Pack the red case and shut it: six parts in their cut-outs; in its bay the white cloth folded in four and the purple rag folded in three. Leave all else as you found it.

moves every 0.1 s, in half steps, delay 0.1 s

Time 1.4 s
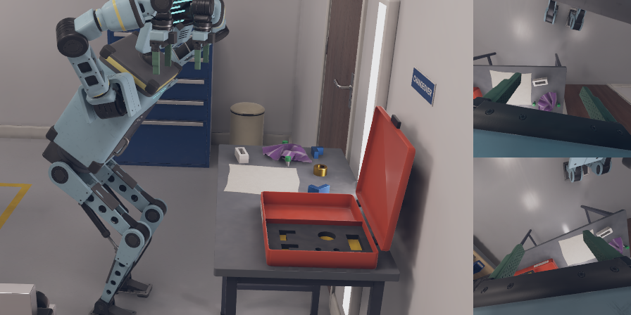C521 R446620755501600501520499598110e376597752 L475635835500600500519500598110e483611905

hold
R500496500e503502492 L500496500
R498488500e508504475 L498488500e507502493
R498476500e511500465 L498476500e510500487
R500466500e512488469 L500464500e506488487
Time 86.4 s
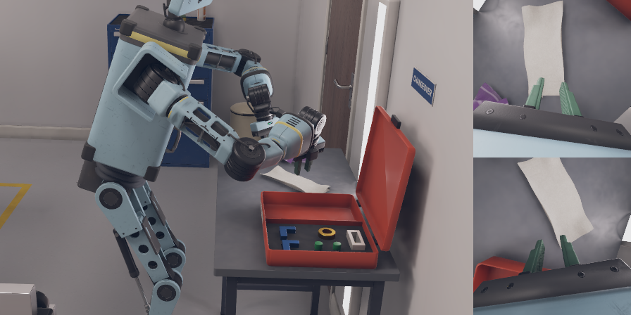C521 R562696741499593537591485539030e513660663 L547698776526593474409515461030e515636865

R473494521507558509500e476528495 L554492505489560505500
R474494525507558509500e480526499 L548492503491560505500
R478492527507558507500e483524506 L545490496491562507500
R480494530507558507500e486526514 L540492491493562509500
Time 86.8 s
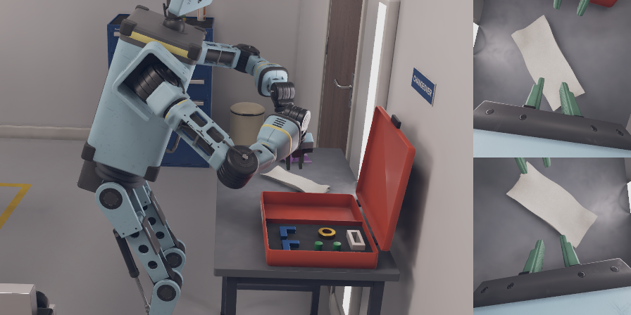C521 R557694746510591539599490496030e509666663 L558697777507591460400509503030e516633865

R485492534509558507500 L538492489493562507500
R491492537509560505500 L532494486495562507500
R495494538510560503500 L526494485495560509500
R499494538510560501500 L522492485497560510500
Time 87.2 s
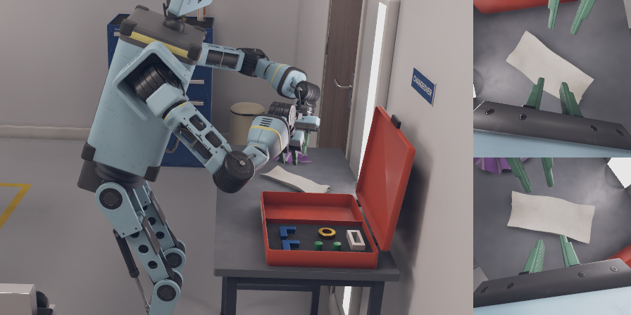C521 R554693754524589538588496453030e507672669 L565695774482589459412503547030e522634852

R501494536510556501500 L520494487499556510500
R503494523506534501500 L513496492499536506500
R501498508502512500500
L500500502
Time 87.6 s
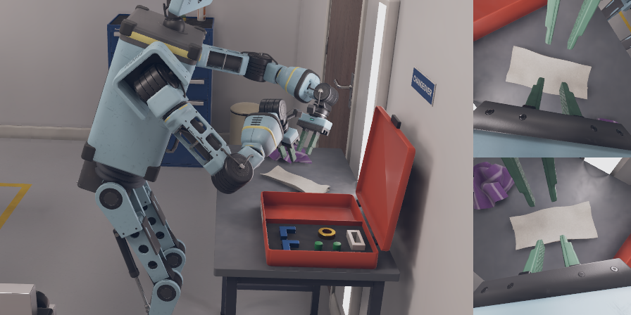C521 R555692759533588534572500431030e506675675 L568694772466587465427500569030e526635840

hold
R503502494500500500506 L495502505502500498506
R524508473497500504500 L470510528507502493500
R547514450493502507500 L440516552512504487500
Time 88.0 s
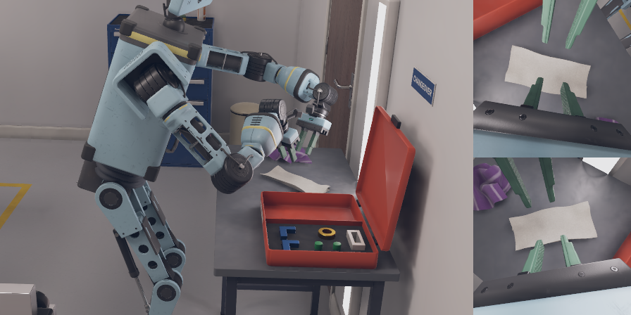C521 R557692756532588534572500431036e506674674 L565695775469589467428500569036e525634844

R557516437491504509500 L423524558514504486500
R555524439491504509500 L421532546519504482500
R545544452484504516500 L427544516528504474500
R533564468479502521500 L437552487537502465500
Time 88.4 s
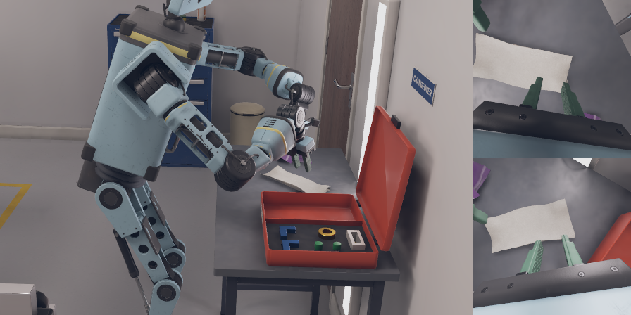C521 R568699744525594525570500429036e509670671 L549702784482597482430500571036e520633859

R520570485479502521500 L444558468542500461500
R511566493481502518500 L453558463538500461500
R504552499486500512500 L467550473524500473500
R500538500e497510520 L484540486512500487500
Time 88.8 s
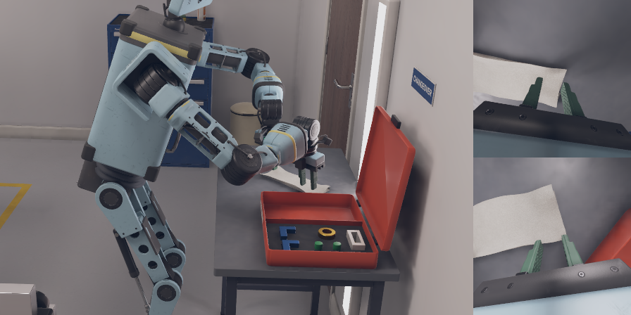C521 R571713742512599512570500428036e513669679 L539714777508599507430500572036e525635846

R500530502498500502500 L495536495505500495500
R498530502498500502500 L497534495503500496500
R498518502 L499522496
R495506503 L503510496
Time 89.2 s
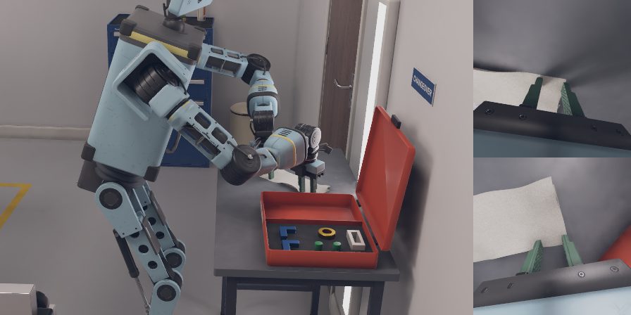C521 R571717743511599510570499429036e512670681 L538719776511599510430501572036e525638842

R491508509 L507510493
R488508513 L512510487
R491508509 L511510491
hold
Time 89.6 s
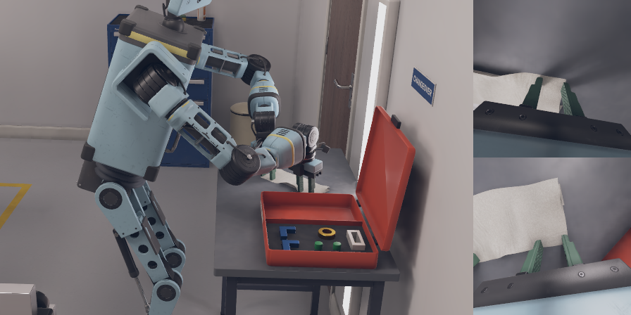C521 R570717744511599510570499429036e511671681 L539719774511599510430500572036e525638841

hold
hold
R495506503500500502490 L504508499500500500464
R495504505500500502490 L506506497
R497504504502500500490
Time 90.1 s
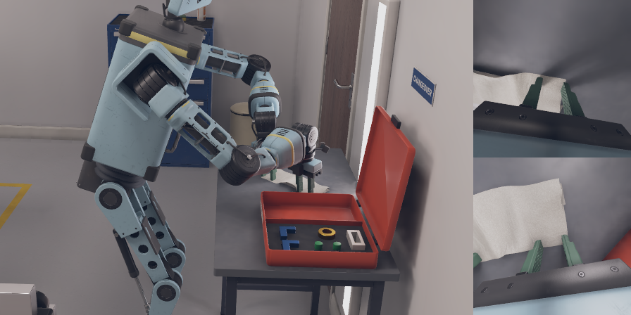C521 R569717745511599510570499429028e511671682 L540719774511599510430500572024e525638840

R498504502502500500490
R498504500500500500490
R500506502500500502492
R500504502502500502492
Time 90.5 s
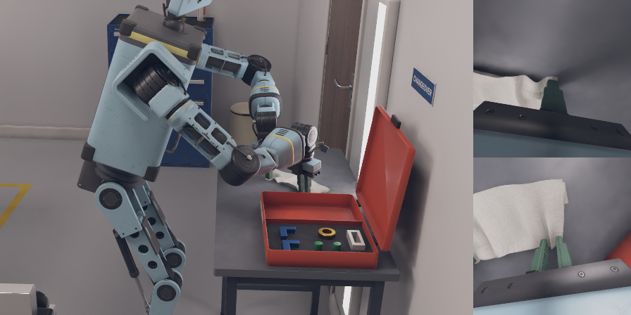C521 R569717745511599510570499429009e511671682 L540719773511599510431500572000e525638840

hold
R500506500500500500495
hold
hold
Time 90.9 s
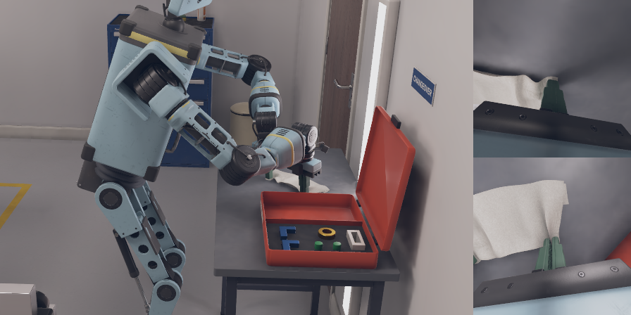C521 R569717745511599510570499429003e511671682 L540719773511599510431500572000e525638840

L502508502500498502536
hold
hold
hold
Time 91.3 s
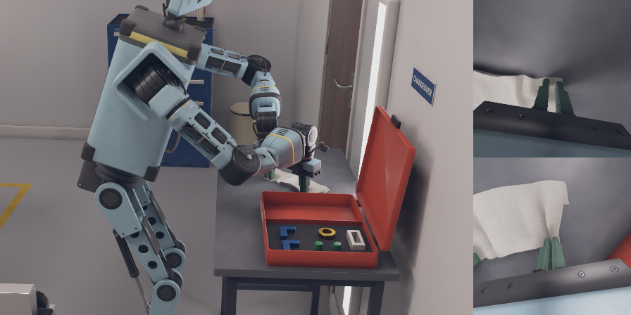C521 R569717745511599510570500429003e511671682 L540719773511599510430500571027e525638840

hold
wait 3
L499506504
L499502506
L501494506
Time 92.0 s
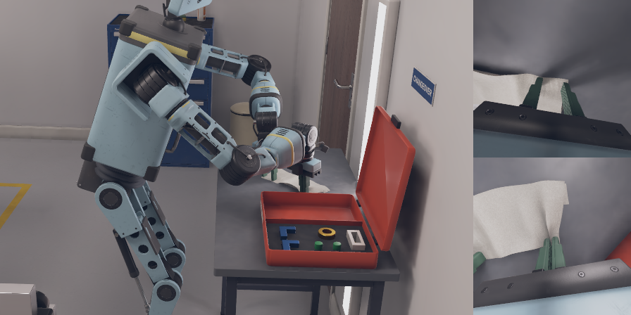C521 R569717745511599510570500429003e511671682 L540719773510599510430500571036e525638840

L505492507
L507492507
L505496505
hold
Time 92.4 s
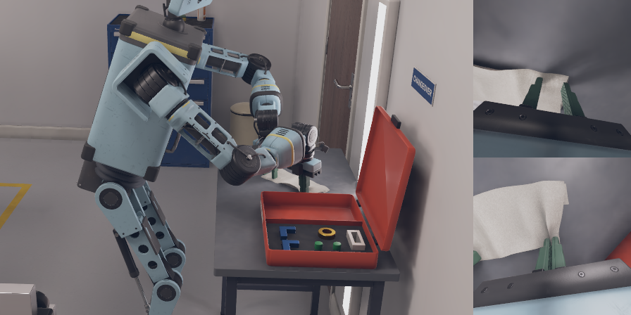C521 R569717745511599510570500429003e511671682 L541718775510599510430500571036e525637842

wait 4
L502502498
hold
hold
hold
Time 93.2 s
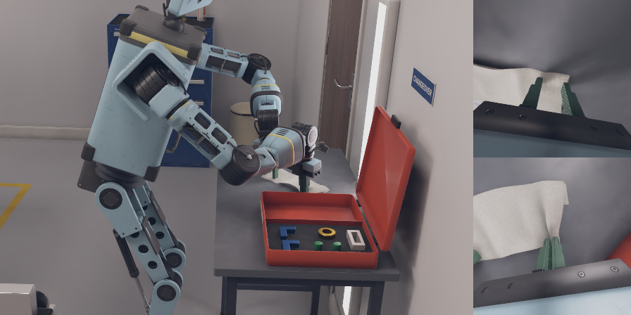C521 R569717745511599510570500429003e511671682 L541718775510599510430500571036e525637841

L505500495500500500516
L508502489
L507508491e504498486
L503514496
L502512500
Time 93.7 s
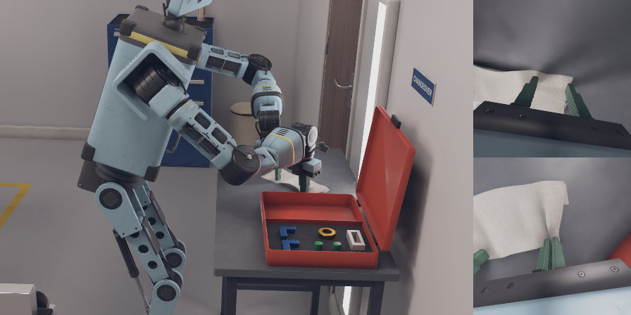C521 R569717745511599510570500429003e511671682 L542719773510599510430500571052e526637839

L500510500
hold
hold
L500510500500500500490
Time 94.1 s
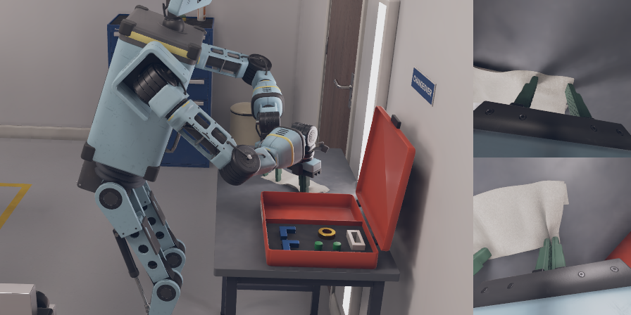C521 R569717745511599510570499429003e511671682 L542719773510599510430500571052e526637839

L500510500500500500490
L500510502500500500490
L500510502500500500490
L500510502500500500490
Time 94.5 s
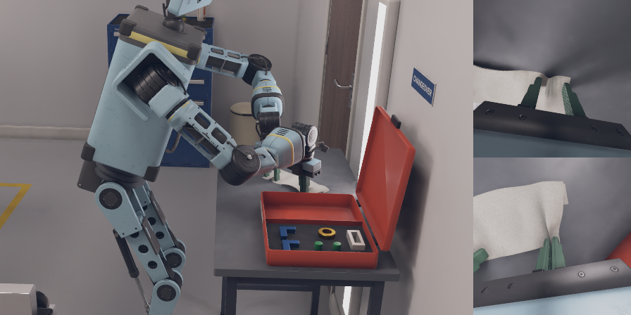C521 R569717745511599510570500429003e511671682 L542719773511599510430500571033e526637839

L500510502500500500490
L500510502500500500490
L500510502500500500490
L497510504502500500490
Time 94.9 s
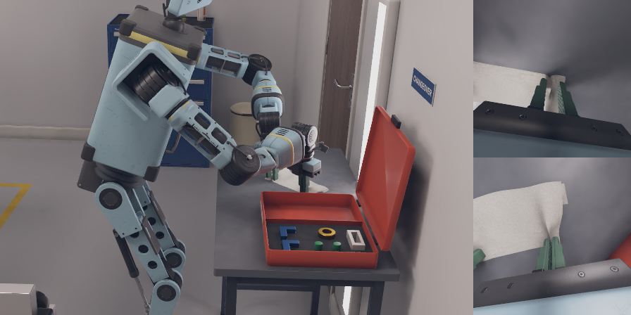C521 R568717746510599510570500429003e511671682 L543719772511599509430501571016e526637839

L495510505502500500492
L495510505502500502494
hold
hold
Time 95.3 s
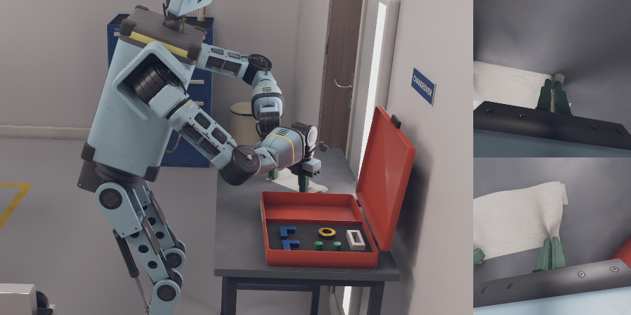C521 R568717746510599511571501429003e511671682 L543719772512599509430502571006e526637839

hold
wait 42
R508478497496502501500 L497484510499502506500
R512450502493502505500 L502456514497502510500
R521428507489502507500 L509434519494500511500
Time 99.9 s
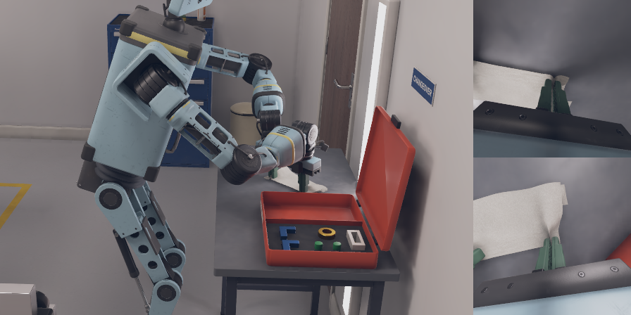C521 R569712747508599509571501429003e514669684 L544715773510599507430502572005e526635842

R525424511487502508500 L511428522492500513500
R530422516486502510500e550428547 L516424528490500515500
R535420521486502512500e549418555 L522424533490500517500
R541422524484502512500 L527426538490500517500
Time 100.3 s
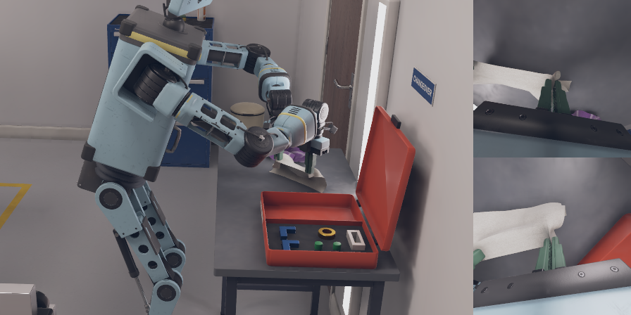C521 R574696752499600501571502429003e523655694 L549698778501600499430502571005e524627850

R543430526484502510500 L529434540490502517500
R541442524487502506500 L525446538492502513500
R536458519489502505500 L522462533494500511500
R532466515492502503500 L518468529497500510490
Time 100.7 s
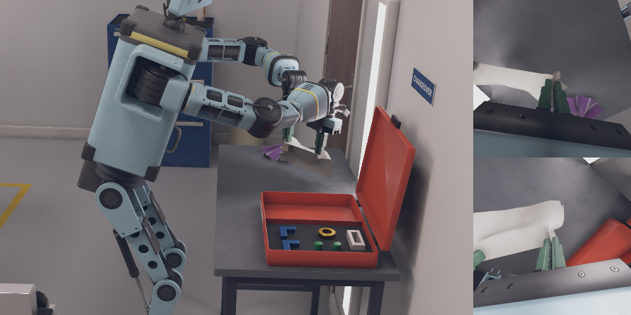C521 R580684759490599493570502429003e528639711 L556686784493599491430502571006e522622857

R529470512494502501500 L515474526497502510500
R520482501494502499500 L505488519
hold
hold
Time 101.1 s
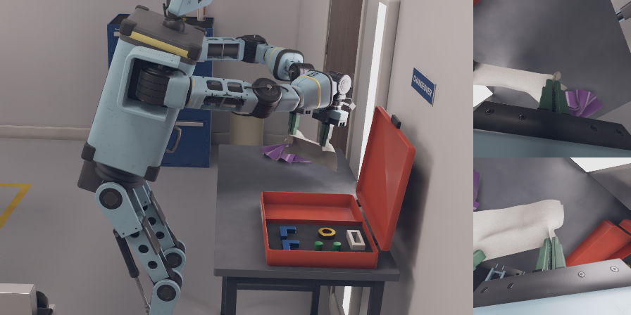C521 R583680762488599491570502429003e527631721 L559682787491599488430502571003e521621858

R508500489
hold
hold
hold
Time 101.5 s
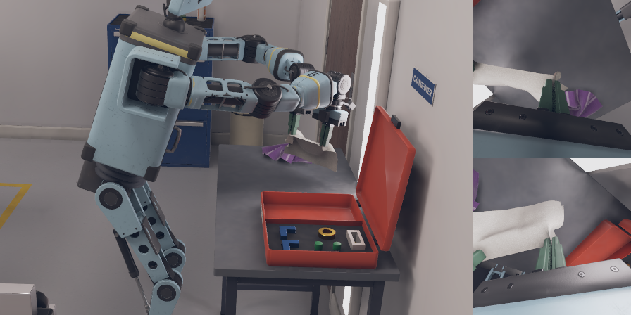C521 R583680761488599491570502429003e527631721 L559682787491599488430502571003e521621858

hold
hold
hold
hold
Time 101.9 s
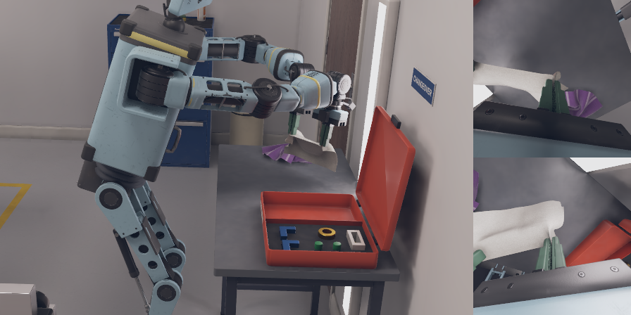C521 R583680761488599491570502429003e527631721 L559682787491599488430502571003e521621858

hold
hold
hold
R499532494 L483536510
R489564494 L472566510
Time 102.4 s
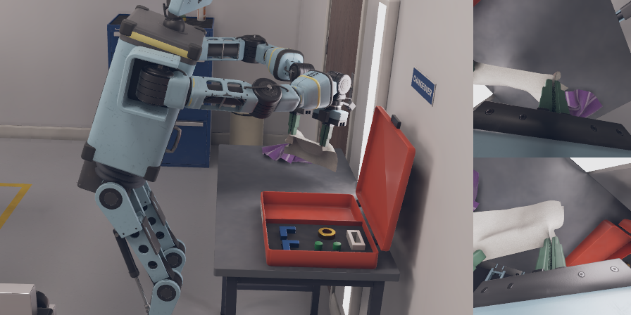C521 R582682762488599491570502429003e527632720 L558684787491599488430502571003e521622859

R476572485499500496500 L462574501506500501500
R469560474501500492500 L455562490508500499500
R459554460503502490500 L447556477508502497500e504516486
R456548454505502491500 L442552470509502495500
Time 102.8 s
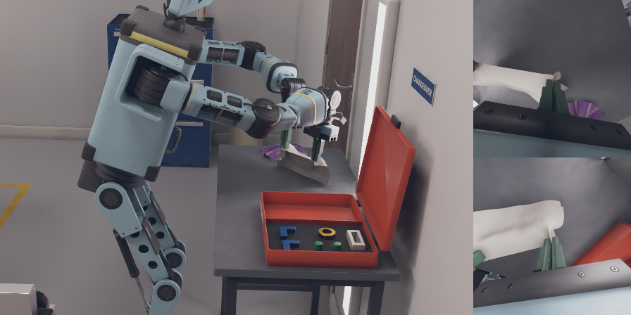C521 R574696758492599493570501429003e525648706 L550698784493599491430502571003e521628858

R456546452505502491500e481556403 L444548468511500493500
R458548454508502489500 L448550471513500494500
R464548455510502487500 L451552471515502492500
R468548457510502485500 L455552472516502490500
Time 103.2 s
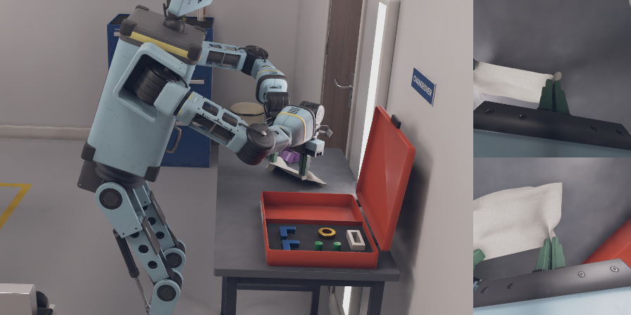C521 R565706750498600500570501429003e520661687 L540708776501600498430502571003e524633850

R471546460510502485500 L459550474516500490500
R477544464510502485500 L463548477516500490500
R484536472508500487500 L472540484513500492500
R491528477506500489500 L479532491511500493500
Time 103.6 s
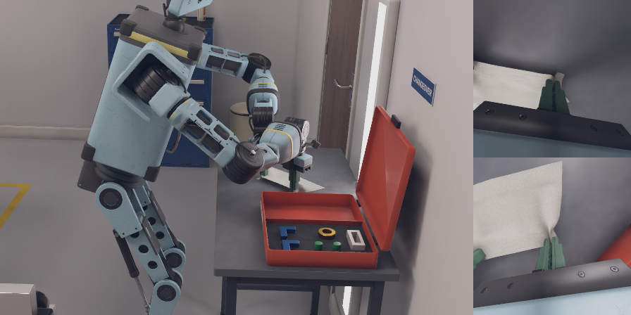C521 R558716744507599509571501429003e512668674 L534718770509599507430501571003e526638840

R498516486503502492500 L486520498
R503506490
hold
hold
R505502493498502500533 L493508507504500503540
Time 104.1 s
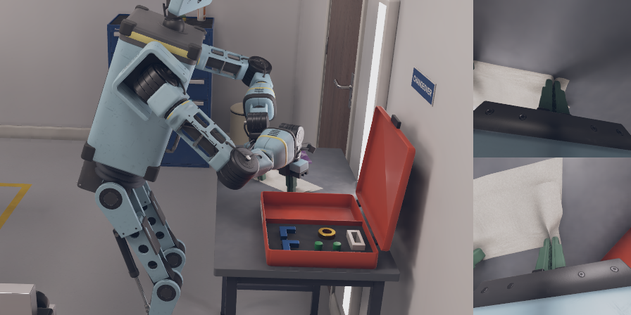C521 R558717743510599511570501429003e510669672 L533719769512599509430502571003e526639837

L493508507504500503540
L495506503502500502531
hold
hold
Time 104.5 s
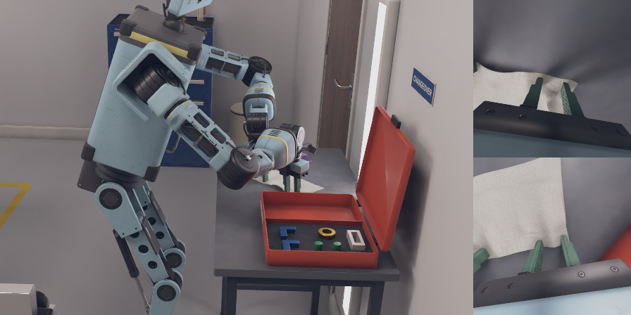C521 R558717742510599510570500428036e510669672 L532719769511599510430500571044e526639837

hold
R505502495 L497506504
R514502486 L495506509
R517486482502500498500 L496488514497500504500
R510454489505500497500 L506454517490500511500
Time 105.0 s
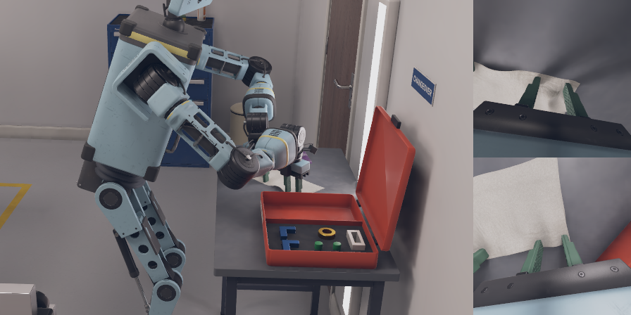C521 R560717740510599510570500428036e510668670 L531719770510599510430500571044e526639839

R504424501510500489500 L522428519481500520500
R499416508521500479500 L534432531472500528500
R492424515526500473500 L545446537465500536500
R482436526524500475500 L554448536463500537500
